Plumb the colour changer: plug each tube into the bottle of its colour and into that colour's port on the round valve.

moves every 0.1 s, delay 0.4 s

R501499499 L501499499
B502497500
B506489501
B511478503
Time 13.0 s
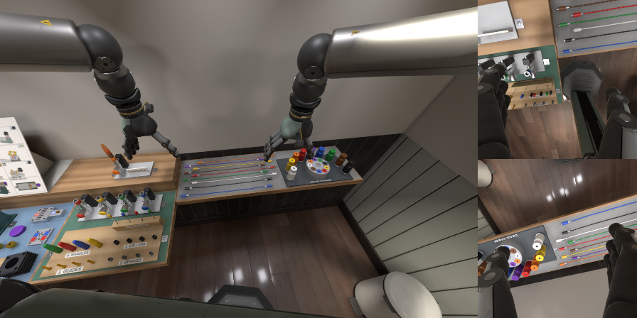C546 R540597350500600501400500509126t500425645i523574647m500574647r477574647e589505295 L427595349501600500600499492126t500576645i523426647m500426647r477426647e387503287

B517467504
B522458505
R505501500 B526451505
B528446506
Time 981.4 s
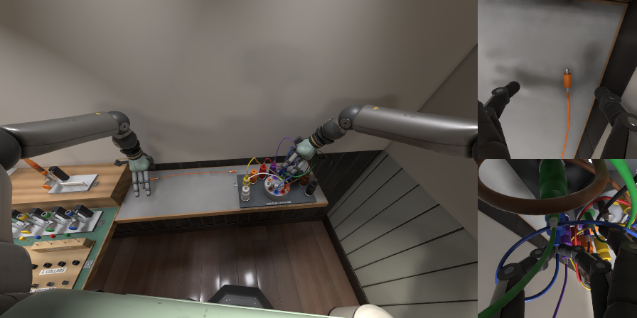C546 R553632376451586515469499405001t500489644i523561649m500508646r477553650e613543296 L393655368500600500490500599102t500561645i523398629m500442646r477398629e381549302

R501502499i500491501m500478488r500495499
R501501499i500490501r500494499
R501500499r500494499
Ri500489501r500494499
hold
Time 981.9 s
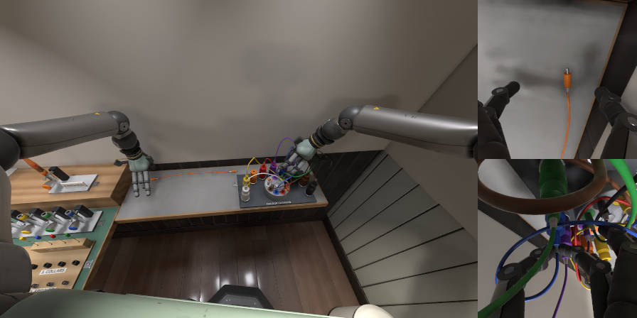C546 R553632376451586515469499405001t500489644i523561649m500508646r477550649e613543296 L393655368500600500490500599102t500561645i523398629m500442646r477398629e380549302

hold
hold
Rt500490499i500492501m500505499r500497499
Rt500492498
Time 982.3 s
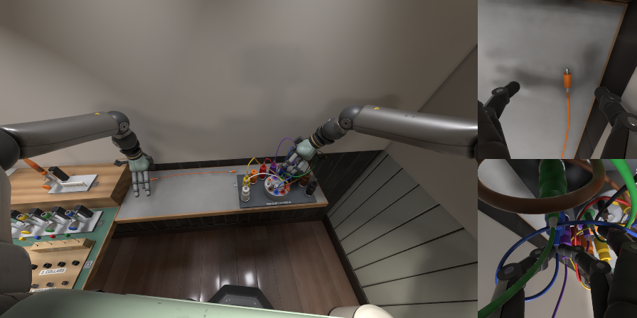C546 R553632375451586515469499405001t500489644i523560649m500508646r477546649e613543295 L393655368500600500490500599102t500561645i523398629m500442646r477398629e380549301

Rt500493497m500506499r500497499
R501500500t500489499i500492501m500506499r500497499
Rt500492501m500509501
Rt500495503m500510502
Ri500492500
hold
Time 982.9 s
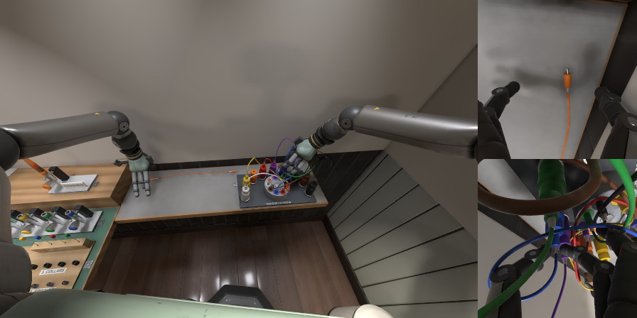C546 R553632375451586515469499405011t500483642i523558649m500511644r477544648e613543295 L393655368500600500490500599102t500561645i523398629m500442646r477398629e380549301

Ri500492500m500502501
Ri500490501
Ri500490501
hold
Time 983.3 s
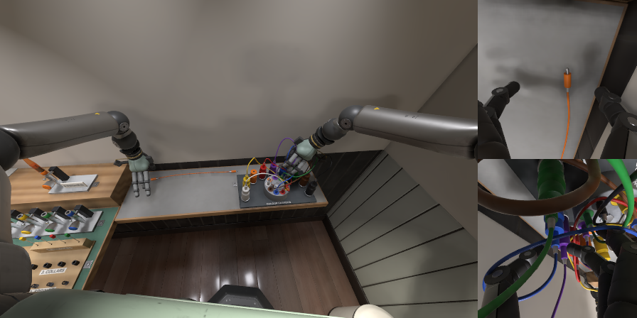C546 R552632375451586515469499405027t500476644i523558648m500521646r477543647e613543295 L393655368500600500490500599102t500561645i523398629m500442646r477398629e380549301

hold
R502497500
R504495500
R505494500i500491500
R504494499i500493500
R504494498i500494499
R504494498i500494499
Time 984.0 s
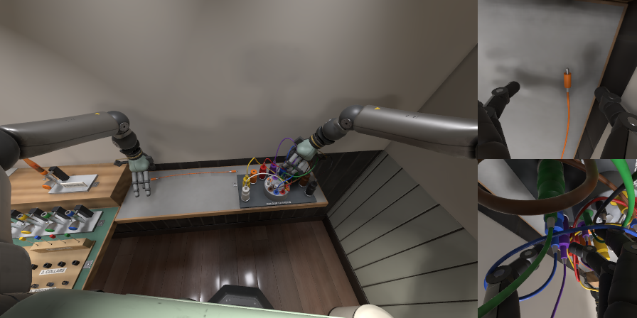C546 R553632375451586515469499405029t500476645i523556648m500523647r477543647e614543295 L393655368500600500490500599102t500561645i523398629m500442646r477398629e380549301

R505494498i500495499
R504494498i500496499
R504494498t500499500
R504493498
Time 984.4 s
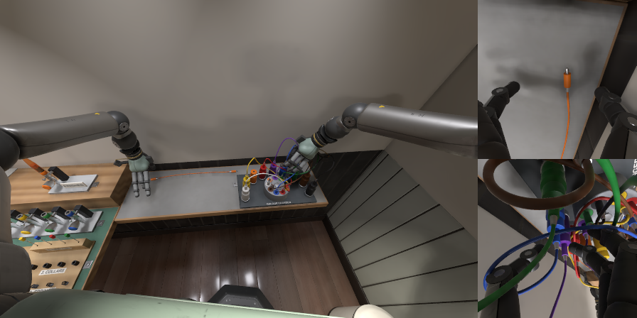C546 R554630375451586516469500405029t500476645i523546648m500523647r477543647e615542294 L393655367500600500490500599102t500561645i523398629m500442646r477398629e380549301

R504493498
R504493499
R504494499
R501500499
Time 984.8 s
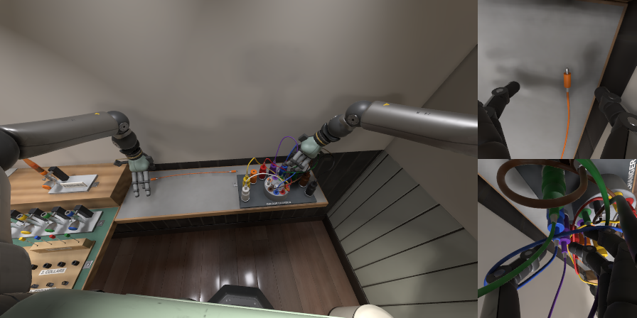C546 R556628374451586516469500405029t500476645i523542647m500523647r477542647e616541293 L393655367500600500490500599102t500561645i523398629m500442646r477398629e380549301

hold
hold
hold
hold
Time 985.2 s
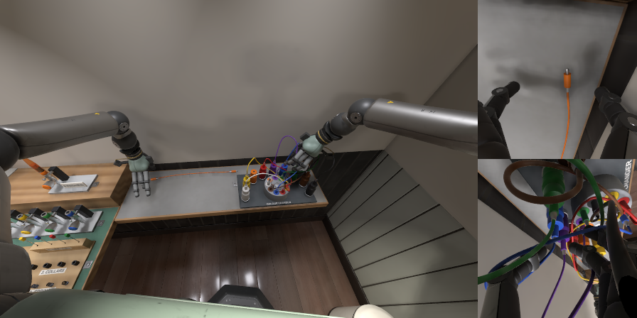C546 R556626374451586516469500405029t500477645i523542647m500523647r477542647e616540292 L393655367500600500490500599102t500561645i523398629m500442646r477398629e380549301

hold
R500498496497500501500
R500497491492500503500
R499495486488500504500
R498493482485500505500
R498491480483500505500
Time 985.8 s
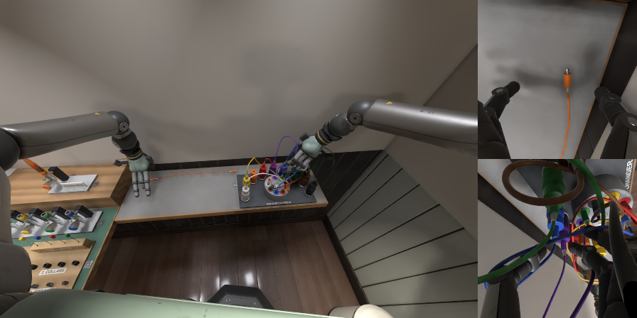C546 R556627374451586516469500405029t500476645i523542647m500523647r477541647e616540292 L393655367500600500490500599102t500561645i523398629m500442646r477398629e380549301

R499491480482500506500
R499489481483500506500
R501489482485500505500
R501490486488499503500
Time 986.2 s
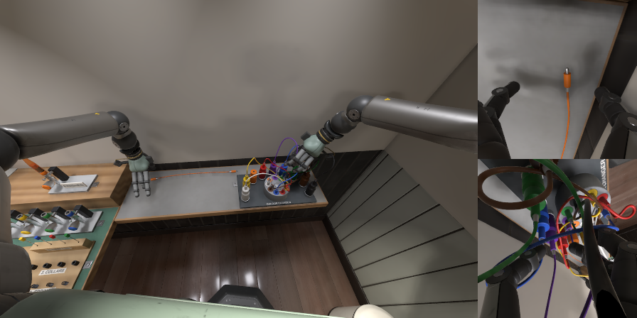C546 R555625368446584502469482406030t500476645i523541647m500523647r477541647e614540294 L393655367500600500490500599102t500561645i523398629m500442646r477398629e380549301

R501493490492499502500
R500496494496500501500
hold
hold
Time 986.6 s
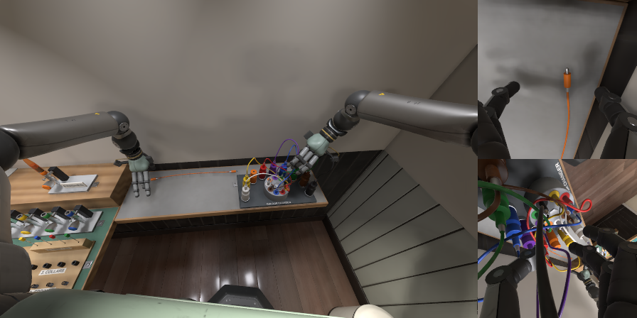C546 R555621360439577482472457414030t500475645i523541647m500523647r477541647e609539297 L393655367500600500490500599102t500561645i523398629m500442646r477398629e380549301

hold
hold
Lt500496500m500502500
Lt500493500m500506500
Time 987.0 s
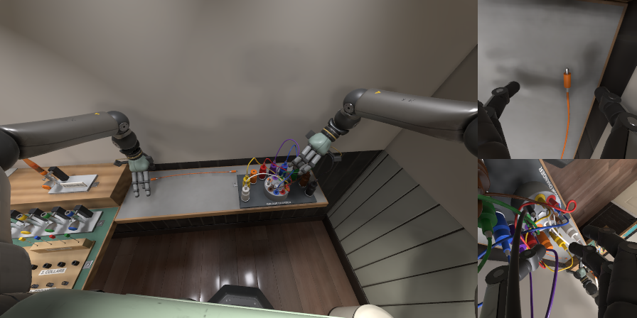C546 R555619358438574475473450418030t500475645i523541647m500523647r477541647e607538299 L393655367500600500490500599102t500561645i523398629m500442646r477398629e380549301

Lt500490500m500509500
Lt500490500m500511500
Lt500492500m500511498
Lt500494500m500512493
Lt500495499m500512489
Lt500494496m500511487
Lt500492492m500510490
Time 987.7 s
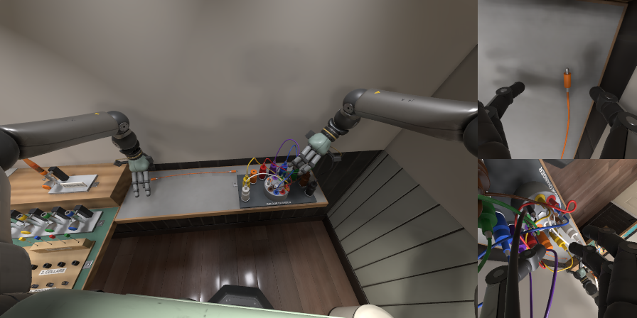C546 R555619358438574475473450418030t500475645i523541647m500523647r477541647e607538299 L393655367500600500490500599085t500552645i523398629m500450646r477398629e380549301

Lt500491490m500509495
Lt500491487m500510498
Lt500490490m500505499
Lt500492494m500505500
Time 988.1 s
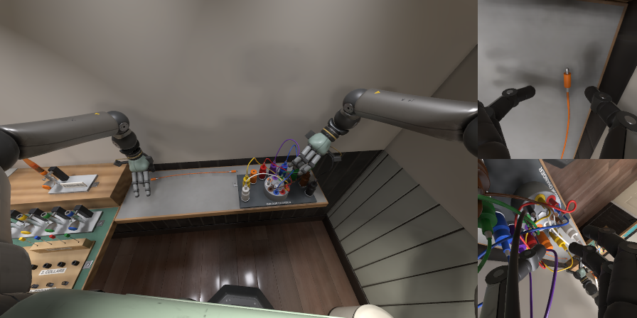C546 R555619358438574475473450418030t500475645i523541647m500523647r477541647e607538299 L393655367500600500490500599062t500546644i523398629m500466636r477398629e380549301

Lt500494498m500503500
Lt500495500
Lt500495501
hold
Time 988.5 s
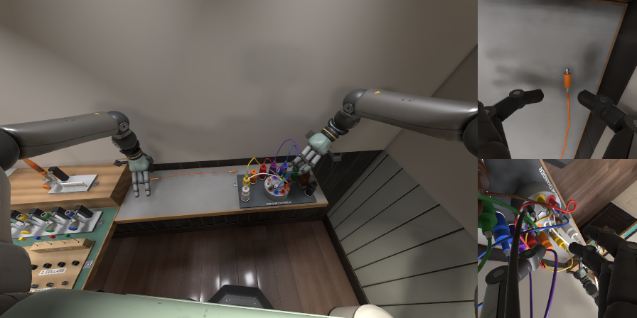C546 R555619358438574475473450418030t500475645i523541647m500523647r477541647e607538299 L393655367500600500490500599039t500533631i523398629m500476631r477398629e380549301

Lt500494499i500502502m500506498r500501501
Lt500499500i500499500m500501500r500500499
Lm500501500
Lt500499500m500497501r500499499
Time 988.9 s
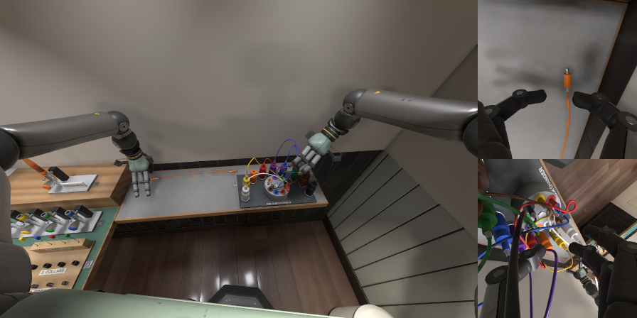C546 R555619358438574475473450418030t500475645i523541647m500523647r477541647e607538299 L393655367500600500490500599030t500527629i523398629m500479630r477398629e380549301

hold
Lr500497498
Lt500499500r500497497
Lr500498498
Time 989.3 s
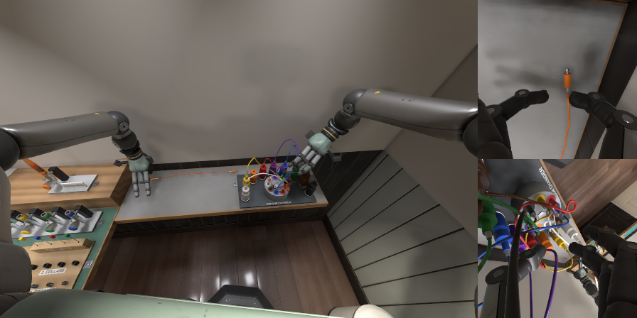C546 R555619358438574475473450418030t500475645i523541647m500523647r477541647e607538299 L393655367500600500490500599024t500524629i523397629m500482630r477400631e380549301

Lr500499499
hold
hold
hold
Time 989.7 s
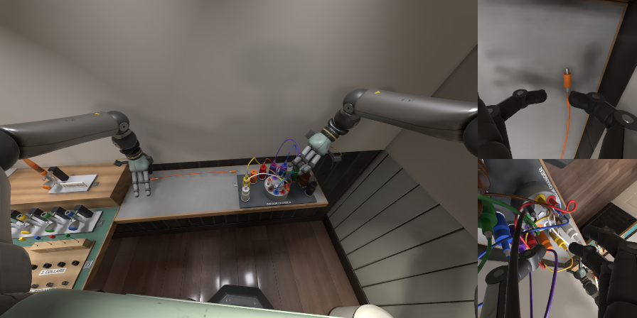C546 R555619358438574475473450418030t500475645i523541647m500523647r477541647e607538299 L393655367500600500490500599025t500523629i523397629m500480630r477399630e380549301

hold
hold
hold
L500499499
L499501502
L497503504
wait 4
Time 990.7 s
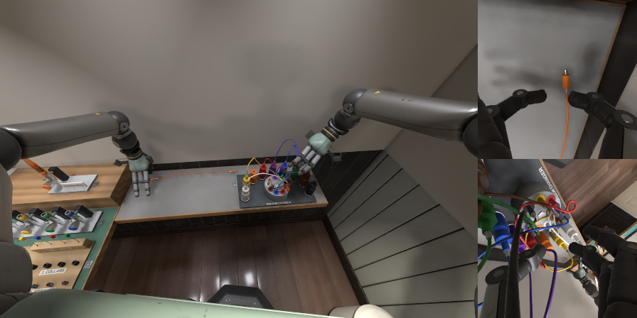C546 R555619358438574475473450418030t500475645i523541647m500523647r477541647e607538299 L393656368500600500490500599025t500522629i523397629m500479630r477397629e380549302

hold
L501500499500497500500t500502500m500498500
L502502498500494500500t500506500m500494500
L502506497500492500500t500509501m500491500
L502509497500491500500
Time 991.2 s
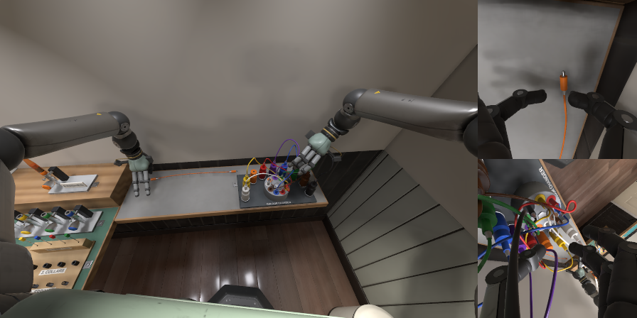C546 R555619358438574475473450418030t500475645i523541647m500523647r477541647e607538299 L392656369500600500490500599025t500522629i523397629m500479630r477397629e381550302

L502512498500494501500t500505500
L501514498
L500513498500499500500
L500508499
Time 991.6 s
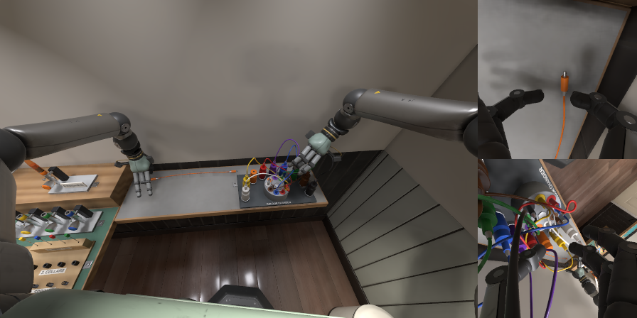C546 R555619358438574475473450418030t500475645i523541647m500523647r477541647e607538299 L393658368500600500482500598034t500527629i523397629m500475631r477397629e381551302

L501505499
L501504499
hold
hold
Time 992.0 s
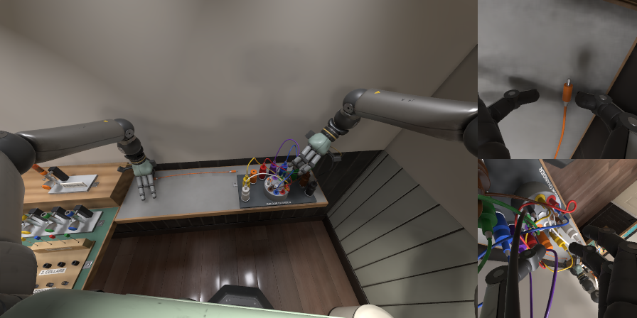C546 R555619358438574475473450418030t500475645i523541647m500523647r477541647e607538299 L393663368500600500476500597043t500531629i523397629m500470631r477397629e382554303

hold
R501494499501501500500 L500500498t500495500m500503500
R503489499502502499500 L500501498t500493500m500505500
R504484499503504498500
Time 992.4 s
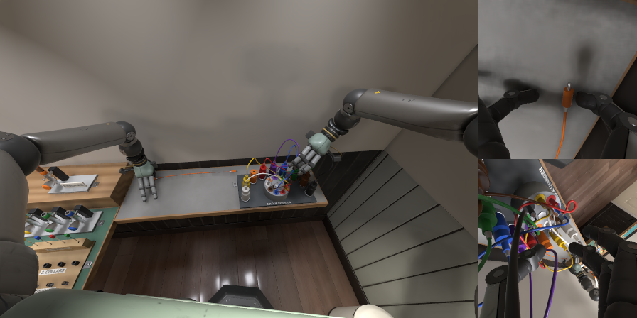C546 R555619358438574475473450418030t500475645i523541647m500523647r477541647e607538299 L393666368500600500476500597044t500531629i523397629m500470631r477397629e383555304

R503480499504506498500 Lm500505500
R503476497505507497500 Lm500505500
R502474495505508496500 L501500499t500498500
R501474493506509495500 Lt500498500m500504500
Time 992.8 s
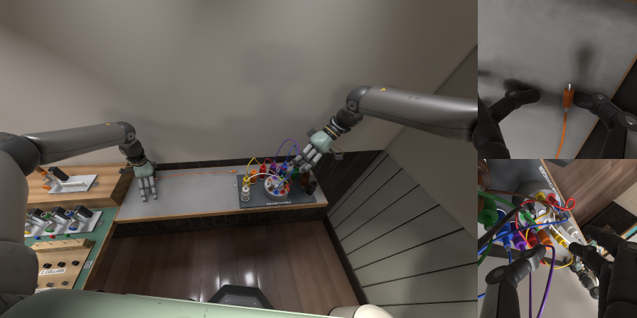C546 R556616358438576478471452417030t500475645i523541647m500523647r477541647e608537298 L393666368500600500476500597037t500527629i523397629m500473630r477397629e383555304

R500473491507510495500 Lt500497500m500504500
R496474488507511496500 Lt500497500m500504500
R491477486507510496500 Lt500497500m500504500
R485481486507509496500 Lt500496500m500504500
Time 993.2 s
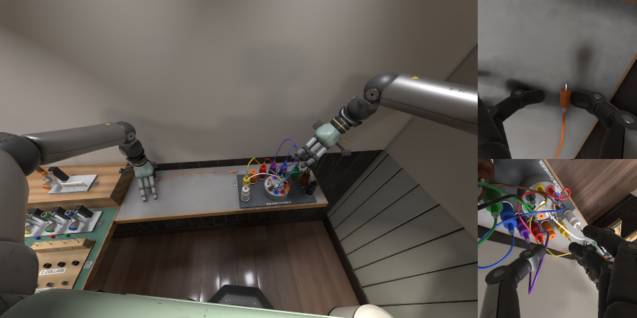C546 R557606357441580491459460418030t500475645i523541647m500523647r477541647e617534290 L393666368500600500476500597029t500525629i523397629m500478630r477397629e383555304

R481486488506508496500e504494491 Lm500504500
R481492493504506497500 Lt500496500m500504500
R483498496503505498500 Lt500496500m500504500
R484500498502504498500 Lt500496500m500504500
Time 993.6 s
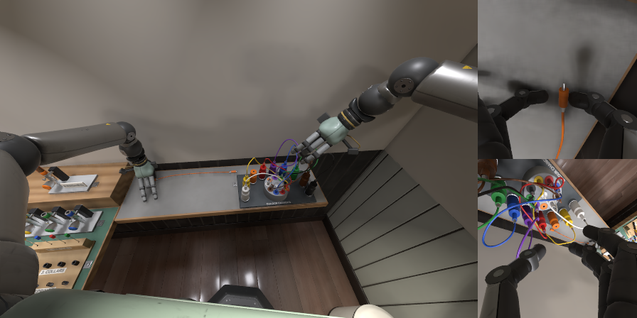C546 R554596353446584509444472422030t500475645i523541647m500523647r477541647e626532278 L393666368500600500476500597022t500522629i523397629m500482630r477397629e383556304

R485500498502503498500 Lt500496500m500504500
R484499498502503499500 L500496498t500496500m500504500
R484499497502503499500 L500491498t500496500m500504500
R485499498502503499500 L500484499t500498499i500501501m500504498
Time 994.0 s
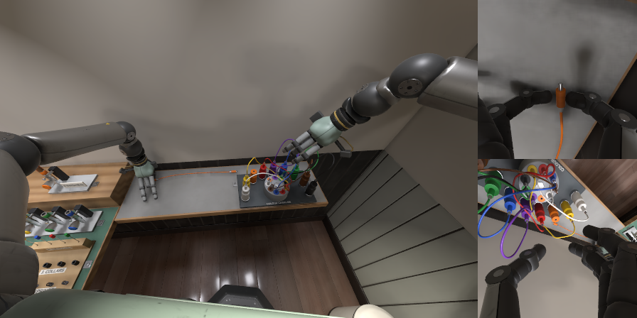C546 R547593351451585519436479426030t500475645i523541647m500523647r477541647e628530276 L393666368500600500476500597015t500519629i523397629m500486630r477397629e383555304

R485500498502503499500 L500478499500500499500t500492495i500504504m500514491r500505504
R485500499502503499500 L498471499501501495500t500486489i500506505m500523482r500506505
R484499499502502499500 L494463498501501489500t500484489i500506505m500524481r500506505
R484499498502502499500 L490456497501502482500t500483489i500506505m500525481r500506505
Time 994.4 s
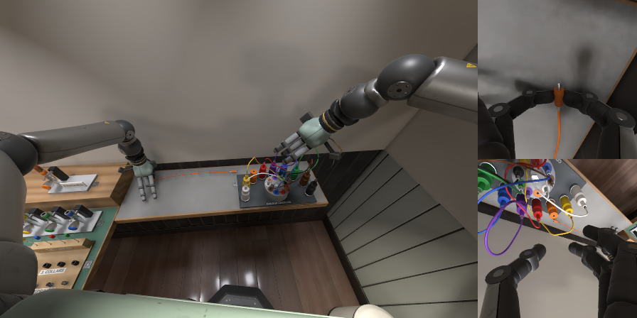C546 R539593351455586524432484429030t500475645i523541647m500523647r477541647e625529279 L393664368500600500476500597008t500516629i523397629m500490631r477397629e382555303

R484499499502502499500e489494510 L488450497502503475500i500506505r500506505
R484500499501502499500 L489448498503503472500t500484490i500506505r500507505
R483500500501502499500 L491451498503503472500i500506504r500507504
R483500500 L496454499503503472500e510490512
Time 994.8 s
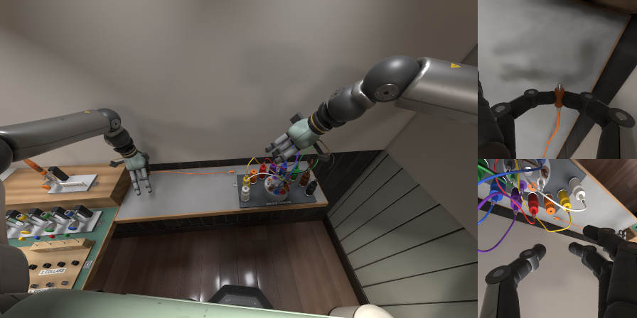C546 R532593351457586528429487431030t500475645i523541647m500523647r477541647e622528282 L391650368511599501477502597004t500514627i523403634m500492629r477403634e378550299

R484500500501502500500 L500457500504502472500i500503502r500506503e515489515
R483500500502502499500 L502457500505502471500i500504503r500507504e513492514
R482500500502502499500 L502458498505502470500e510500510
R480499499 L503461497504502471500i500502501r500506503e504508506
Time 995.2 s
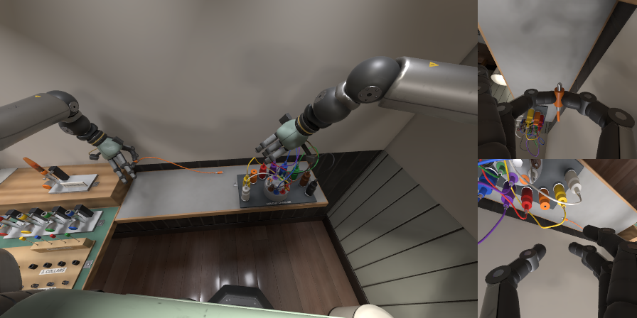C546 R526593351459586530427489433030t500475645i523541647m500523647r477541647e618526287 L388631368545589503483505598004t500514628i523409639m500492629r477411639e374546294

R479500499501502499500 L505465497504502473500i500498499e496513498
R478500500502502499500 L511468497504502476500e490513492
R479499500502502499500 L518473497503501480500e487512487
R483499500 L530479498502500485500e488510486
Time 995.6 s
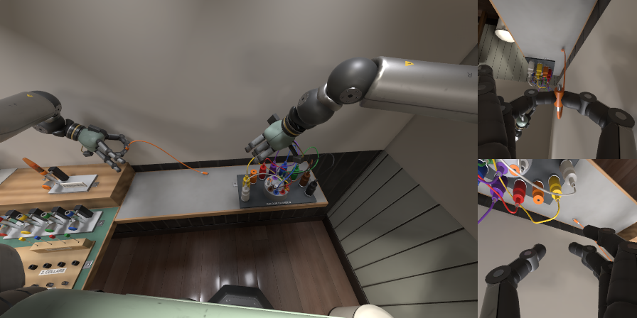C546 R518594352461586533425491435030t500475645i523541647m500523647r477541647e611524292 L388612368578562507488505599004t500514628i523413641m500492629r477418643e377542298

R488499500501501500500 L538485498502500490500e491510489
R491500499501501500500 L541488498502501492500
R490500499501501500500 L541489499501501492500
R489500500501501500500 L537490499501500493500
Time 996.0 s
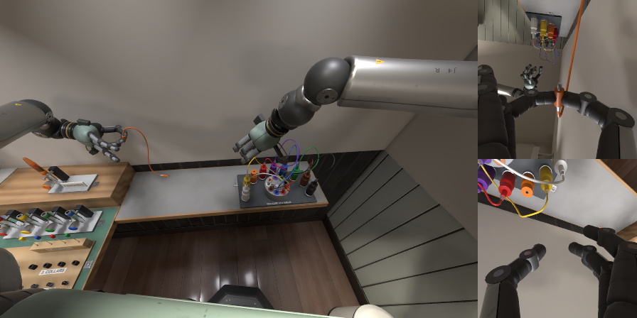C546 R507594352464586536423494437030t500475645i523541647m500523647r477541647e603522297 L394597368596527507492503600004t500514628i523413641m500492629r477421645e374546294

R490500500 L532491499501500495500
R491500500501501499500 L528492498502500496500
R492500500 L529492498502501496500e501525495
R493500499501501500500 L529492497501501497500e499525491
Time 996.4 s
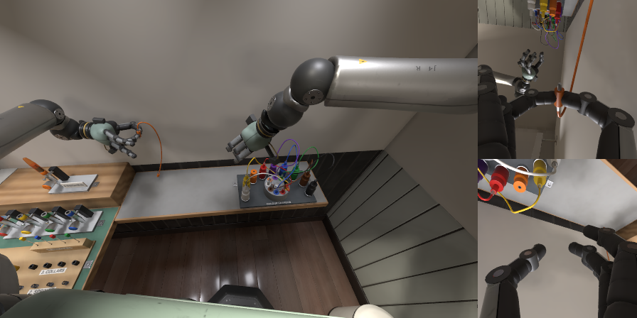C546 R502594353464586538422495438030t500475645i523541647m500523647r477541647e598522300 L411592368599515507492502600004t500514628i523412641m500492629r477421645e370552289

R492500499 L529491497501500497500e498525490
R492501499 L529491498501499496500e499525491
R486502501501501499500 L532489498501500496500e502522494
R473506503502503499500 L540484497502500495500
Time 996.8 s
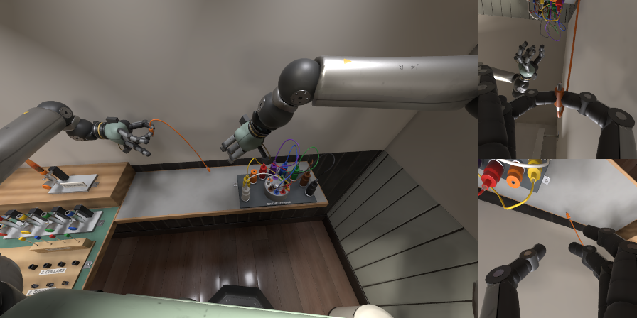C546 R498594353466586539421496439030t500475645i523541647m500523647r477541647e593521302 L423590368599509507493501600004t500514628i523412641m500492629r477421645e369562287

R462509504502503499500 L539477495502500495500
R459511505502502499500e453502513 L521473493
R461511504502502499500e455503510 L505468493
R466512502e462508508 L500465492
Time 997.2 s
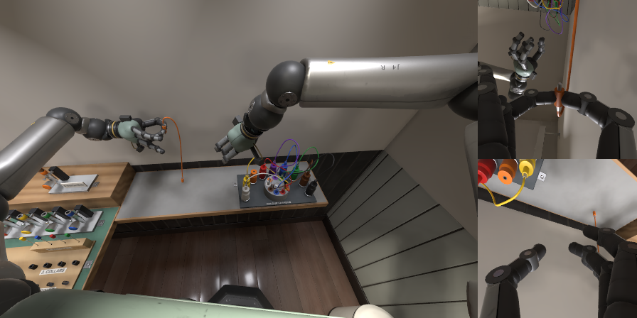C546 R492595354467585541420497441030t500475645i523541647m500523647r477541647e588521304 L437586368600504507493501600004t500514628i523412641m500492629r477421645e368573283

R471514501e468511506 L501463491
R475516502e471512505 L502464492
R476519501 L501466493
R477519501 L500469494
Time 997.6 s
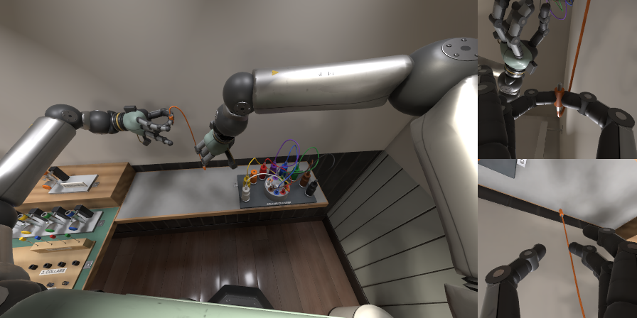C546 R476600356470585543418500443030t500475645i523541647m500523647r477541647e569522309 L444576366600500507493500600004t500514628i523412641m500492629r477421645e370579281

R480517500 L499474494
R486513499 L500482495
R492507499 L501488496
R498502499
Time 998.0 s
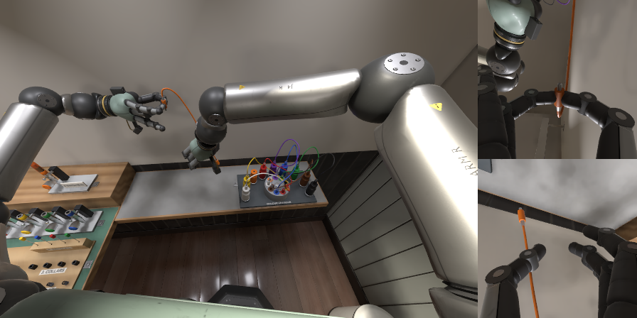C546 R462609358470585543418500443030t500475645i523541647m500523647r477541647e556526312 L444559364600500507493500600004t500514628i523412641m500492629r477421645e368576281

hold
hold
hold
hold
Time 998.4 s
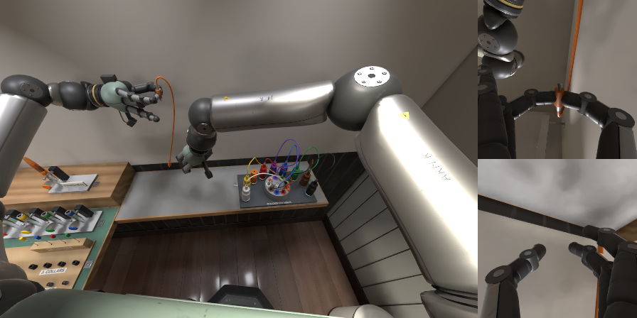C546 R457614358470585544418500443030t500475645i523541647m500523647r477541647e549531313 L444552363600500507493500600004t500514628i523412641m500492629r477421645e368574281

hold
L502499498
hold
L502499497
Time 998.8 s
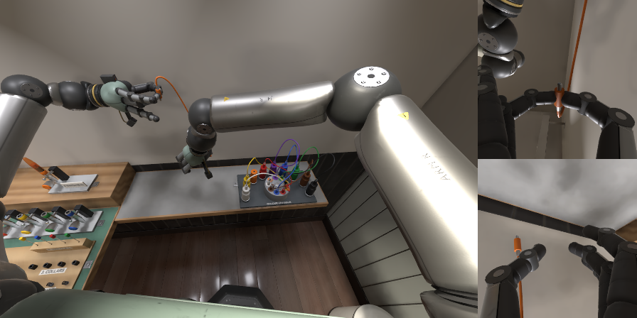C546 R457614358470585544418500443030t500475645i523541647m500523647r477541647e549531313 L444552363600500507493500600004t500514628i523412641m500492629r477421645e368574281

hold
hold
Lt500484490m500526479r500501500
hold
